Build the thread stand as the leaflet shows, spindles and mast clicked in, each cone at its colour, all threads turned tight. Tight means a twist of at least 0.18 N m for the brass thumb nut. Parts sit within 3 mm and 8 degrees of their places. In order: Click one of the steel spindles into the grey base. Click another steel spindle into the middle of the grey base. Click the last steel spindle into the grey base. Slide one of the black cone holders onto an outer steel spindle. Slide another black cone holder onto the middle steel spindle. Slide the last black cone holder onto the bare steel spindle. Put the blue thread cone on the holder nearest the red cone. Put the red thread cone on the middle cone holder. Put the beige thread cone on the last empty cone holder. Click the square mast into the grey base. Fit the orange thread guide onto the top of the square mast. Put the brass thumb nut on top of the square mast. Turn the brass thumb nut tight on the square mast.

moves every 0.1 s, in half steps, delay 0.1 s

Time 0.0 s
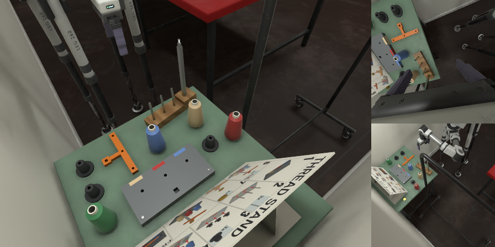C552 R445589389498600494451504587110e507554455

hold
R500496500
R500482500e500482500
R500466500e500464500
R500452500e500452500
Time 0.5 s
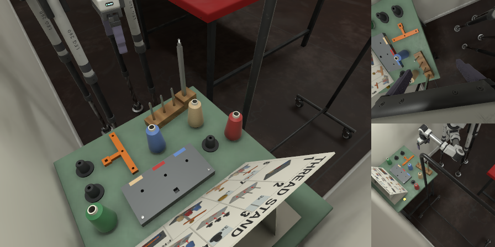C552 R444583389498600494451504587110e507551455

R500444500e498450501
R500450500e498454501
R500456500e500458500
R500458500e502458499
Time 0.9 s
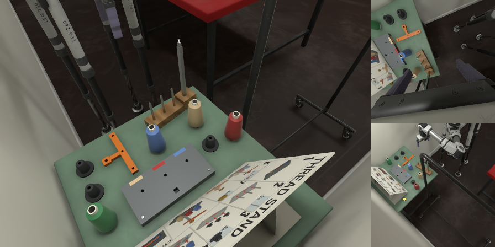C552 R445574389498600494451504587110e506541455

R500456500e500456500
R500464500e500460500
R500478500e503472501
hold
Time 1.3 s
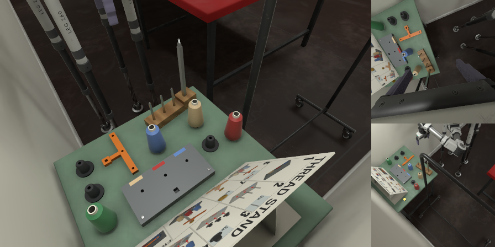C552 R444567389498600494451504587110e506533455

hold
hold
hold
hold
B498502500
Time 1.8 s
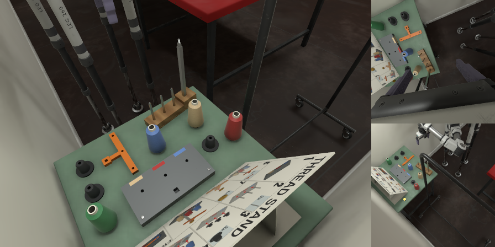C552 R445567389497600494451504587110e507533455

R500500500 B493509500
B486519500
B479528500
B475534500
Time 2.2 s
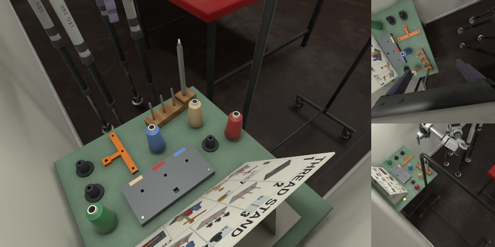C552 R445567395498600494451504587110e507533463

B474535500
B476532500
B481526500
B488517500
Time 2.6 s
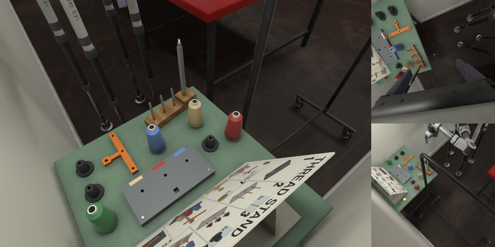C552 R447567414498600494451504587110e509533480

B495507500
hold
hold
hold
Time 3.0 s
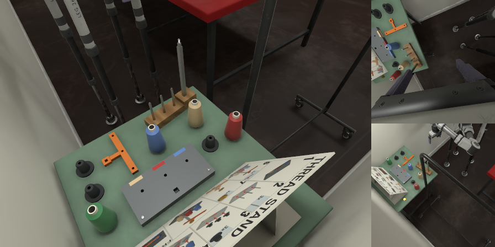C552 R447567416498600494451504587110e510533482

hold
hold
hold
hold
R496500501501502502500
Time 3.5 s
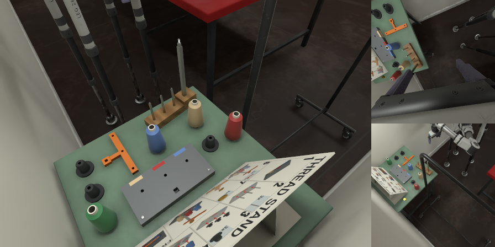C552 R447567416498600494451504587110e510533482

R488502502500504506500e499498503
R475506501502508512500e500496506
R464508505502510520500e499494511
R451506505500514527500e500494513
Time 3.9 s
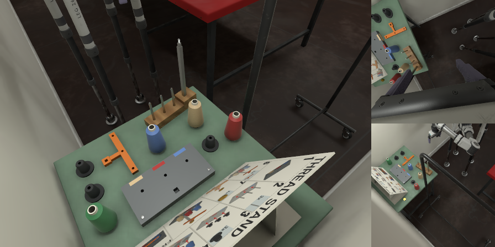C552 R444568416491599495455501589110e509532483

R441502506500516534500e501494516
R430498505498516540500e500494519
R421492503496514547500e498492521
R418482498493512552500e499492523
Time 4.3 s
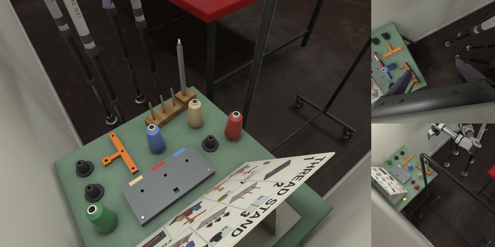C552 R431568417466594497465491593110e509530486

R417470490491508557500e498488526
R422458478487500560500e496488528
R431448465483492562500e497488530
R445440452478482559500e495488533
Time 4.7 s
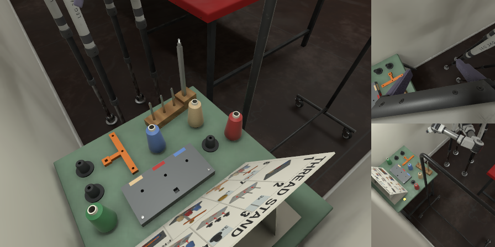C552 R415561414432573492473485595110e508528492

R467434435476472558500e496488535
R494434420475460554500e494488535
R524442407475450548500e494488535
R553454400478442538500e494488533
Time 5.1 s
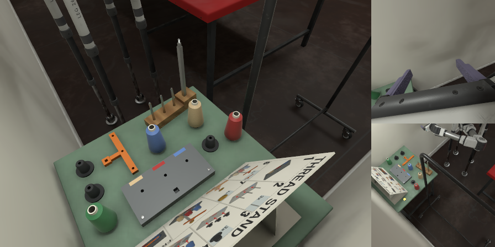C552 R410548400415539465458488590110e507524498

R582472399482436529500e491488532
R608490404487430519500e489486531
R629512416495426510500e492488534
R643532435503426503500e490488530
